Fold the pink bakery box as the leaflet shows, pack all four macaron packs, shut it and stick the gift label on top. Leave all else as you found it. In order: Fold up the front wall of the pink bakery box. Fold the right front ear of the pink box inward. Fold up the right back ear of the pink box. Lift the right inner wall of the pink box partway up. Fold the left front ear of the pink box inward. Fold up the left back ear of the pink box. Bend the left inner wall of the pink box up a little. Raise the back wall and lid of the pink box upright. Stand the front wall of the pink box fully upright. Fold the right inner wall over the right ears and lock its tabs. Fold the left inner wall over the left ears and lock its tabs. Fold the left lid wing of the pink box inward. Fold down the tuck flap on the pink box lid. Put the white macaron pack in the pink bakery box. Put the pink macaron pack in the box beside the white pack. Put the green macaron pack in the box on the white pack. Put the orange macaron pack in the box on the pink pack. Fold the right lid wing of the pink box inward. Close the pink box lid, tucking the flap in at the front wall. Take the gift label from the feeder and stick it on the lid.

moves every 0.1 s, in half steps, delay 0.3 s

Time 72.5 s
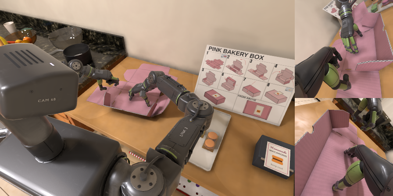C544 R476675423499600503414497550096t515487622i521604625m503609625r487606622l472604602e534620346 L437661440522597504404523484029t516483607i516422607m507456574r490460566l479461560e342612390

Rm500488503 L504552582502496502500
Rm500487503 L505558552502498502500
Rt497505501 L505548524502498502500
L502532506
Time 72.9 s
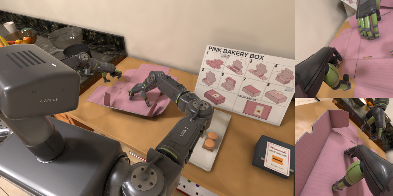C544 R476675423498600503414497550096t516487622i521604625m504609625r487606622l472604602e534620347 L437668464520598503404520480029t516483607i516422607m507456574r490460566l479461560e359616399

Rm500486503 L500520500
L502512498
hold
L504504498
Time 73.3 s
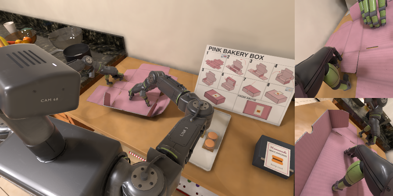C544 R476675423498600503414497550096t515487622i521604625m504608625r487606622l472604602e535620346 L438678469519598504404520479029t516483607i516422607m507456574r490460566l479461560e367622401

Rm500486503
Rm501486502
Rm501485502
Rt498506501 Lt501501500
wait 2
L516502493t500501501
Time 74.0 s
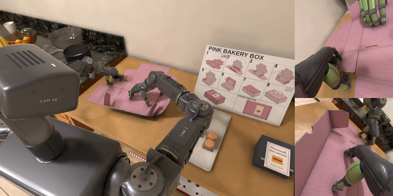C544 R475675423498600503414497550096t515486622i521604625m504607625r487606622l472604602e534621346 L438678469519598505404519479029t516483607i516422607m507456574r490460566l479461560e368623401

L529500489
Rm501484503 L526500491498500496500
L518500493496502492500
L516496493495502486500t502499499
Rm501485502 L516492495493500480500t503498499
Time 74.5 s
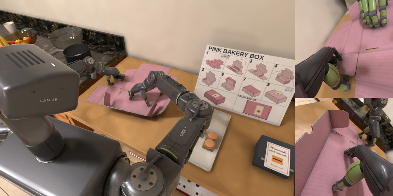C544 R475675423498600503414497550096t515487622i521604625m504607625r487606622l472604602e534621347 L440678468520598504404520479031t514486608i516422607m507456574r490460566l479461560e368623402

L512488495491500478500
Rm500488502 L508486494491500478500t504497499e500510496
L510482493493500480500t505497498
Rm500490502 L512480493495500484500t505497498
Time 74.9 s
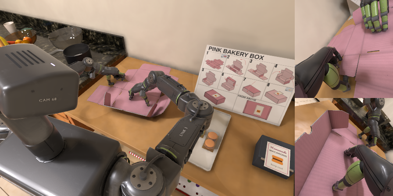C544 R475674423498600503414497550096t515488622i521604625m504604625r487606622l472604602e535621346 L441677468529596501407529478032t514486608i516422607m507456574r490460566l479461560e369625401

L516478493
Rm501492502 L518478491t505498499
Rm501493502 L523476489500502502500t505498499
Rm501494503 L525476489502500506500
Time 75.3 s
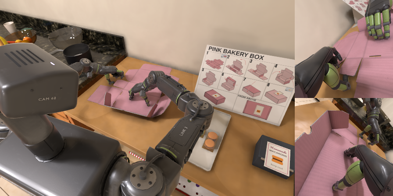C544 R476674423498600503414497550096t515488623i521604625m504602625r487606622l472604602e535620346 L441673468541591497411539477029t514483607i516422607m507456574r490460566l479461560e368627401

Rm501495503 L531476488503500510500t505499499
L535480486503500512500
Rt499504500m501496502 L537484484503500512500t505501500
L537488484503500514500
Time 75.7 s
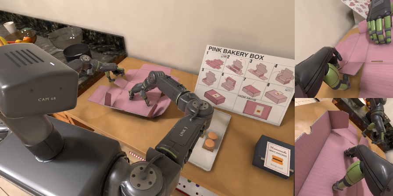C544 R476674423498600503414497550096t515489623i521604625m504603626r487606622l472604602e535620346 L443668467538592498410537477028t516482606i516422607m507456574r490460566l479461560e367624401

Rm501497501 L539492484505502514500
Rt499504501 L541496482505502514500t503503500
Rm500497501 L543502480503500514500t502503501
L543506480503500512500
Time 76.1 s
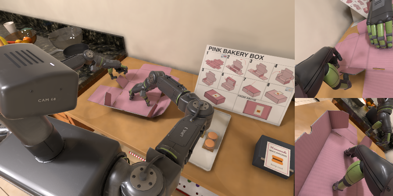C544 R476674423498600503414497551096t515489622i521604625m504604626r487606622l472604602e535620346 L448663465528596501406528478027t518481606i516422607m507456574r490460566l479461560e368618402

Rm500498501 L545512480502500504500t501504501e518490505
Rt500504501m501499501 L549520480502500498500
Rm501499502 L547530480500500496500t500505501
Rm501499502 L543540482500500496500t499506501
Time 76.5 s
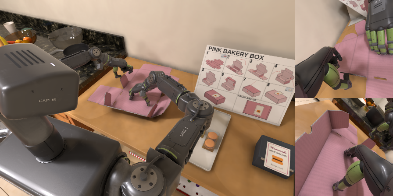C544 R476674423499600503414497551096t514489622i521604625m504604625r487606622l472604602e534620346 L458660462520598505404521480027t518481606i516422607m507456574r490460566l479461560e373613404

Rt501503501m501499502 L541534486502500492500t498504500
Rm500500502 L535530486502500492500t498502500
L529534487502500494500t498500500
Rm500501501 L522534491502500496500
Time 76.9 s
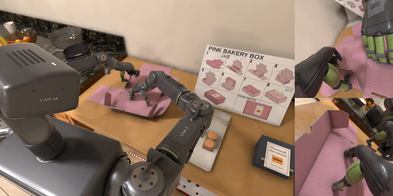C544 R476674423498600503414497550096t515490623i521604625m505604625r487606622l472604602e534620346 L466666459522597505405523480032t518486607i516422607m507456574r490460566l479461560e376615404

Rm500502501 L514522495500500496500t499499499
L502504498t500498499
L484474507t500498499
Rt500502500m499503500 L463454514
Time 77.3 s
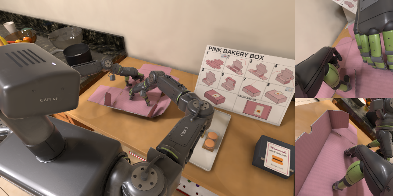C544 R476674423498600503414497550096t515490623i521604625m504604626r487606622l472604602e535620346 L472673456526596506406527480032t516486607i516422607m507456574r490460566l479461560e379620404

L445454519e464472498
Rm499503500 L433468523
Rt500503501m499503501 L431488525
L429500524500498502500
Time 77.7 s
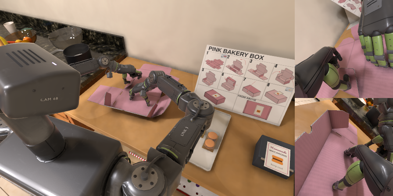C544 R476674423499600503414498550096t515490623i521604625m504605625r487606622l472604602e534620347 L465666459527596506406528480030t516484607i516422607m507456574r490460566l479461560e374617404

Rm500504501 L417488516498494506500
L402470505495488510500
L390482492497484510500e417470470
Rm499505501 L385510478498484506500e408486457
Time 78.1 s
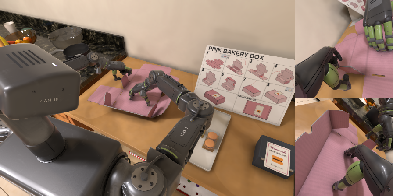C544 R476674423499600503414497550096t515490623i521604625m504604625r487606622l472604602e534620347 L449664464525597506406526478030t516484607i516422607m507456574r490460566l479461560e365617402

Rm499505500 L383530472498486504500e409500447
Rt500502500m499506500 L387538470498486502500e417504444
L407544475500488502500
L431550480498492502500
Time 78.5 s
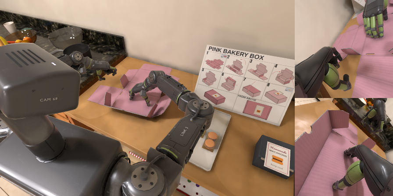C544 R476674423499600503414498550096t515490623i521604625m504605626r487606622l472604602e535620346 L424664460519598507408521467030t516484607i516422607m507456574r490460566l479461560e346613393

L464550490
Rm500507500 L490544497
L502530500
Rt501502501 L504516500
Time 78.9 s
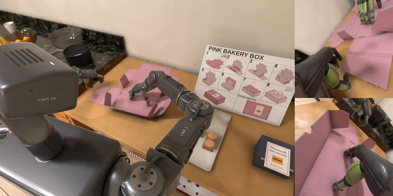C544 R476674423499600503414498550096t515490623i521604625m504605625r487606622l472604602e534620346 L409673456518598508410520461030t516484607i516422607m507456574r490460566l479461560e337615386

L502506500
hold
hold
hold
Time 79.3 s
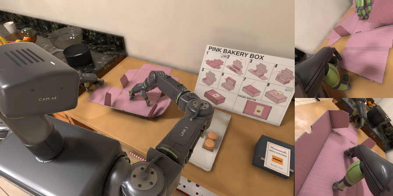C544 R476674423499600503414498550096t515490623i521604625m504607625r487606622l472604602e534620347 L408678456518598508410520461029t516483607i516422607m507456574r490460566l479461560e337617386

Rt502502500
hold
Rt502502501
L508502498
Rm499505500 L526502497500502500500t501501500
L538500496500504500500
Rt502502500 L532500496500504498500
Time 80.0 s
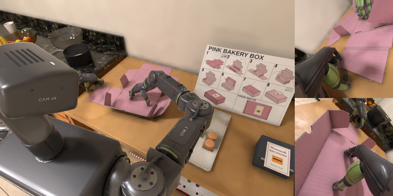C544 R476674423499600503414498550096t515490623i521604625m504607625r487606622l472604602e534620347 L408678456518598508410520461029t516483607i516422607m507456574r490460566l479461560e337617386

L520500495498502496500
Rt502502500 L518496495496500492500
R500528494494500498500 L516492497497500488500t504498499
Rt502503501 L516488497497500488500t505497499
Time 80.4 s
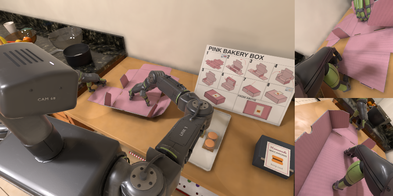C544 R476674423499600503413498550096t515490623i521604625m504606625r487606622l472604602e534620346 L412678456519598507410520462032t514486607i516422607m507456574r490460566l479461560e338617387

L516486497495500488500t506496498
L518482497495500490500t506495498
L520480495496500492500t507495498
L522476493t507495497
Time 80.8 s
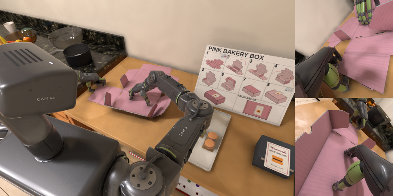C544 R476674423499600503414498550096t515489622i521604625m504606625r487606622l472604602e535620346 L413677456525597505411525462032t513487608i516422607m507456574r490460566l479461560e338618386

Rt502504501m500505500 L524476491t508495497
L529474489498500500500
L535474488500500502500t508497498e504480508
L539478488502500504500
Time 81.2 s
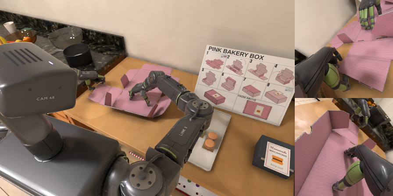C544 R476675423499600503414498550096t515488622i521604625m503607625r487606622l472604602e535620346 L413672456529596504412528462029t514483607i516422607m507456574r490460566l479461560e337618386

Rt503504501m501504501 L541480486502500506500
Rm501503501 L545484484500500506500
L543490486502500508500t505501500
Rm501502501 L533500490503500510500t504503501
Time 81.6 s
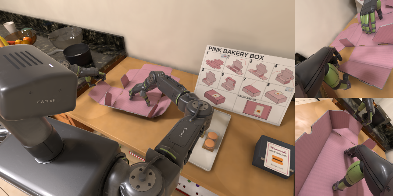C544 R476675423499600503414498551096t515489622i521604625m503608625r487606622l472604602e535621346 L416666455526596506411526462027t516481606i516422607m507456574r490460566l479461560e337614386

L514502495503500510500t502504501
Rm502501501 L490492503t501504501
L476476509500504500500t500504501
L484464509502520494500t497502501
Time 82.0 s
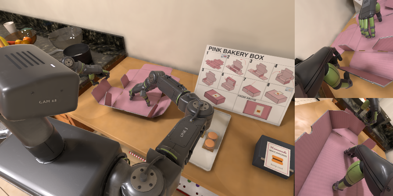C544 R476674423499600503414498551096t515489623i521604625m504608625r487606622l472604602e535620346 L422661453519598508409520463026t520480605i516422607m507456574r490460566l479461560e339611388

Rm500500501 L502468502505528490500t496501500
L508482498502520494500t496500500
hold
Rt501503501m500499501 L500498500
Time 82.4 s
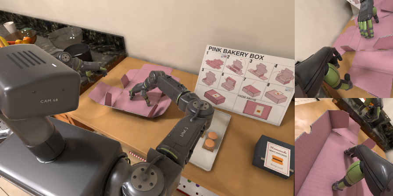C544 R477674423499600503414498551096t516489623i521604625m505608625r487606622l472604602e535620346 L419656454522597507407523472030t519484607i516422607m507456574r490460566l479461560e339610388

hold
hold
hold
Rm500500501
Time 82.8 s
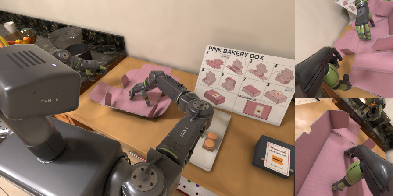C544 R476675423499600503414497551096t516488622i521604625m504607625r487606622l472604602e535620346 L419655454524597506406524477029t516484607i516422607m507456574r490460566l479461560e340611389

hold
Rt501504501 Lt500500501i500499502m500501501
Rm500499501 Lt501504508i500493511m499500512r500501505l501501501
Lt503513515i502483517m498489533r499499524l502503513
Lt499523515i503478514m497458547r497474550l499491538
Lt498523508i505484506m498445537r497444549l493459546
Lt498514501m500456516r499443529l491435527
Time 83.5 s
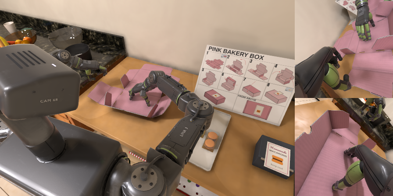C544 R476675423499600503414497550096t515488623i521604625m504607625r487606622l472604602e534620347 L419655454524597506406524477034t517486612i516417615m506457582r490461569l479462561e340611389

Lt499506499i502496499m500477501r500463506
Rm501498502 Lt500503499m500488499r501483498l499473494
Lr500490498l501491496
Rt500504500 L506498500502502500500t500490501i500506501m500508500r500503499l501502501
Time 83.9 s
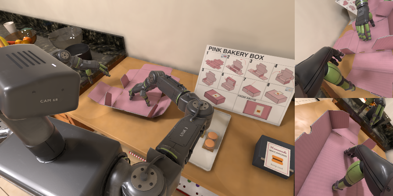C544 R476675423499600503414498550096t515488623i521604625m504607625r487606622l472604602e534620347 L419655454524597506406524477095t515510624i521397625m504403626r487407624l472412609e340611389

L528496503504514502500t500483501i500512501m500513500r500511500l501509504
L552492509506526506500t500484501i500514501m500513500
Rt500505501m501497502 L566492509508530508500t500487500i500511500m500513500r500511500l500507503
L566490509510532508500t500486500i500511500m500512500r500511500l500512502
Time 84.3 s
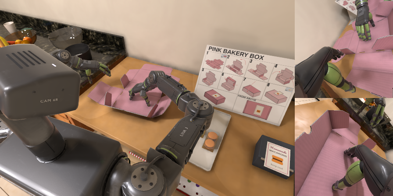C544 R476675423499600503414498551096t515488622i521604625m504607625r487606622l472604602e535620346 L420655454524597507405524479092t515506624i521399625m504401625r488400622l472399604e342611390

L564490509510532508500t500486500i500511500m500512500r500511500l500517502e574490540
L564490509510532508500t500488500i500511500m500512500r500511500l500514501e578488536
Rm500497502 L566490509510532508500t500491500i500512500m500512500r500512500l500511500e584490532
Rm500497502 L564492509508532508500t500502500i500501500m501500500r500507500l500502500e589490527
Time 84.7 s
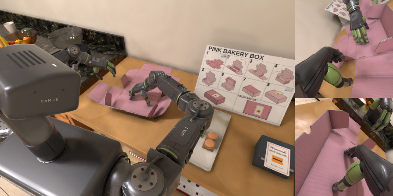C544 R476675423499600503414497551096t516488622i521604625m504607625r487606622l472604602e535620346 L431654456520598507402520499061t515490624i521413626m504415625r488413622l473410609e352612397

Rm500496502 L562488509508530508500t500492498i500505499m500502499r500506500l500503500
L556490509508528508500t500498500i500505500m500503500r500504500l500502500
L534492506506518504500t500497500i500505500m500504500
L512498501t500499500i500501500m500500501
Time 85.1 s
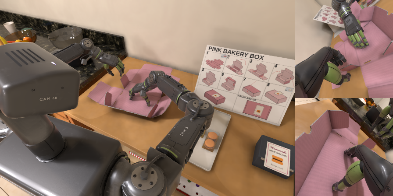C544 R476675423498600503414497551096t516488622i521604625m504607625r487606622l472604602e535620346 L447652458516598509405513527040t515480624i521424626m504426625r488427622l473426609e375608405

L498500500t501485496i500508498m500503499
Lt500501500i500501500m500499500
Lt500495499i500504499m500503499
Rm501495502 Lt499508502i500497501m500500501
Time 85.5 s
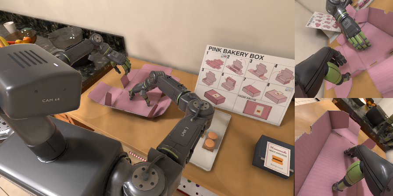C544 R476675423498600503414497551096t516488622i521604625m504607625r487606622l472604602e535620346 L453651459514598510408509538031t515475624i521429625m504429625r488430622l472428609e383608405

L500500502
L498502504
hold
hold
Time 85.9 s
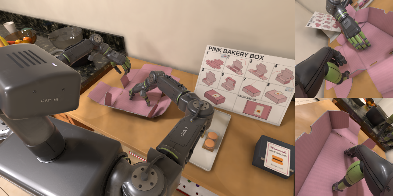C544 R476675423498600503414497551096t515488622i521604625m504607625r487606622l472604602e535620346 L453651459514598510408509537026t515472623i521432625m504431625r488430622l472428609e383608405

hold
Rm501494502
Rt499505502
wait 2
Rt499505501 L500522496
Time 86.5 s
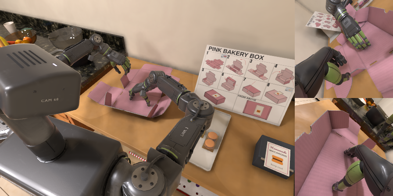C544 R476675423498600503414497551096t515488622i521604625m504607625r487606622l472604602e535620346 L452651460514598510408509537030t515476624i521431625m504431626r488430622l472428609e383608405

L502544494502500502500t500495500i500505500m500506500r500506500l500505500
L502552494
L500544496i500505500m500506500r500506500l500505500
L500534496t500496500i500505500m500505500r500504500l500505500
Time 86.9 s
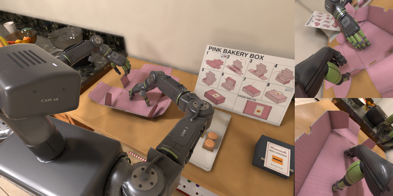C544 R476675423498600503414497551096t515488622i521604625m504606625r487606622l472604602e535620346 L453656459514598511408509537028t515475624i521432625m504432626r488432622l472429609e383610405

L500522498
L500510500t500497500
Li500502499m500501499
Lt501493498i500505499m500502499
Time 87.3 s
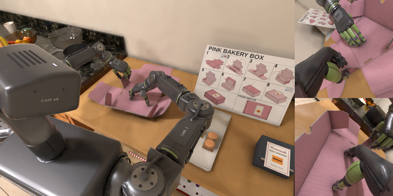C544 R476675423498600503414497551096t515488623i521604625m504607625r487606622l472604602e535620346 L453663458513598511408508537017t515470624i521438626m504439626r488438622l472435609e382614405

Lt500498500i500501500r500506500l500506500
Lt501491497i500504499m500503499r500507500l500507500
Lt502484494i500508497m500505498
Lt502477490i500512495m500507497r500503499
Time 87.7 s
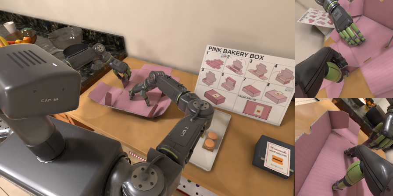C544 R476675423498600503414497551096t515488623i521604625m504607625r487606622l472604602e535620346 L453664459513598511408508537008t515465623i521442625m504441625r488440622l472438610e382615405

Lt502482492m500505498r500505498
Rm501494502 Lt502484493l500501500
L498498498t502484493i499510496m500505498
L495496490504502498500t502483493r501505498l500502500
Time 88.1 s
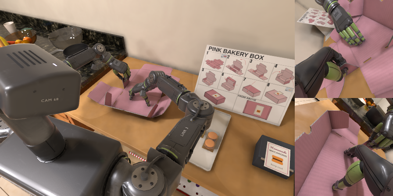C544 R476675423498600503414497551096t515488623i521604625m504607625r487606622l472604602e535620346 L453664459513598511408508538000t516458621i521445624m504445624r487445622l472444609e383615405

L491492478508502496500
Rt498504500 L489494471510502497500t502482492i499511496m501505498e444494491
L488496467512504497500e446490491
L488500463512504497500t503481492m501505499l501501500e448498489
Rm498493502 L488504461512504499500r500503499e449504485
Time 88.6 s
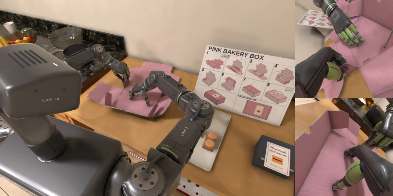C544 R476675423498600503414497551096t516488623i521604625m505607625r487606622l472604602e535620346 L452663456515598515408508539000t515459622i521446624m503445623r488445622l472446609e375614404

L488510461510504499500t504480491i499512495m500505498l500501500e455506486
L488516463510504499500m500506498l500502500e459504486
Rm497493502 L488520465510504501500
Rm496493502 L488526467510504501500t507479491i500513495l500502499
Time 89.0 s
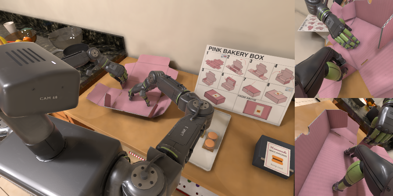C544 R476675423498600502413497550096t515488622i521604625m507607625r487606622l472604602e534620346 L450663451518595524409506542000t514459622i521446624m504446624r488447621l472446610e366613402

Rt500504501 L489532471514502499500
Rm496492502 L489538473520502495500
Rm496492502 L489542477522502495500
Rt501504501 L489542481520500495500
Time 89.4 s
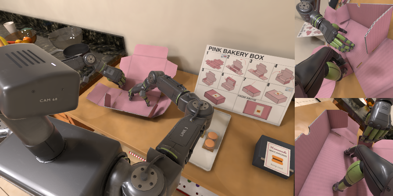C544 R475675422498600502413497550096t514488622i521604625m506607625r487606622l472604602e534620347 L447664445521592534410504544000t513458622i520445625m504446624r488447621l472448609e356614398

Rt502504501 L493540488516500497500t506481491i500515493
Rt503504501m497492502 L496534494510500499500
L498526500504500500500
Rt504504501
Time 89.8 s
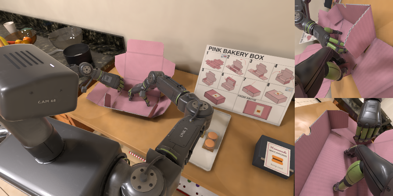C544 R475675422498600503413497549096t513488622i521604625m504607625r487606622l472604602e534621347 L446669440526583549411501545000t515457622i520445625m504446625r488447621l472448609e348616394

hold
Rt504504501m497491502
Rt505504501 Li499516493m500506497r500501500l501501500
hold
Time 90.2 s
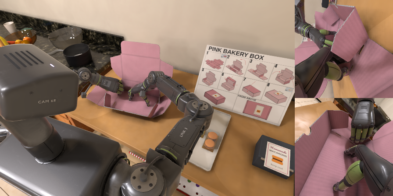C544 R475675422498600503413497549096t513488622i521604625m504607625r487606622l472604602e534621347 L445671439527581553411500545000t517457622i521445625m504446625r488448621l472448609e347617393

hold
Rt505504501
R508526498t506504501
R510508495
R512484491494502496500t504509504i500497501m498490502r500497500l500498501 Lt502482492m501507497l499500500
R505452482487514485500t499508503i500495501m501487501r500490500l501493504e504440506
R487422471479528473500t497506501m502498499r500495500e489402519
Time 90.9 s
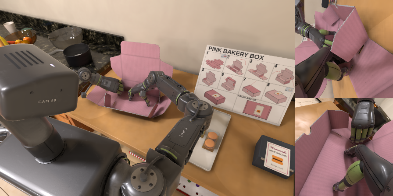C544 R475675422499600502413498549096t514489622i521604625m503607625r487606622l472604602e534621347 L445671439527581552411500545000t517457622i521445625m503446624r488448621l473449609e347617393

R476418465476538469500t498502500m502498499r500496500l500498501e473394519
R474432463475544473500t499500499r500497500l500498501
R478456463477548479500
R480472463483552487500t500499499i500509498
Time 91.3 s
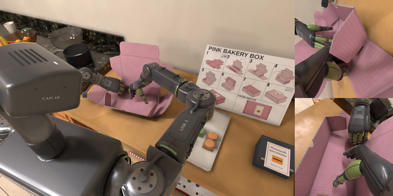C544 R475664417511599491421514560085t515497625i521596627m503597626r487599622l472598606e534609348 L446671440526581552411500545000t517457622i521445625m504447624r488448621l472449609e348617394

R482488463486556491500t500499500i500507498
R480494463488558493500t500516502i500497501m500495500
R480502465488556495500t500501499i500500499m500500499
R480510467490552495500t500498499m500501500e482478505
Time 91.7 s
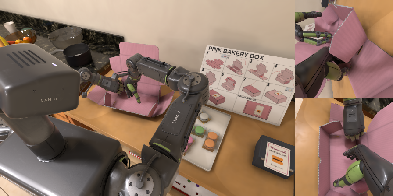C544 R471655409517594471450534580085t515497625i521598626m504596626r487596622l472597606e528594350 L445671440527581552411500545000t517458622i521445625m504447624r488448621l472449609e347617394

R483530471494542498500m500503500e484490507 Li499516493r500500501l501500500
R485550477496532500500t500500499i501501498m500499500r500497500l500498501
R489556483498522500500t500507501i500504499m500498500r500498500
R492548492500514500500t501517501i500499500m500495500 Lr501505498
